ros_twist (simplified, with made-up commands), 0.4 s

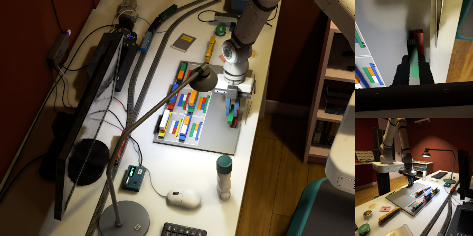R 499 38 49, -4 21 -98, -98 -21 0, 14. Base. Camera 68 1209 1421, 31 -59 -75, -90 -43 -4

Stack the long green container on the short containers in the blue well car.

twist: {linear: {x: 0.144, y: 0.107, z: 0.047}, angular: {x: 0.00, y: 0.00, z: 0.00}}
gripper: {position: 0.011}
cmd_vel: {linear: {x: 0.000, y: 0.000}, angular: {z: 0.000}}
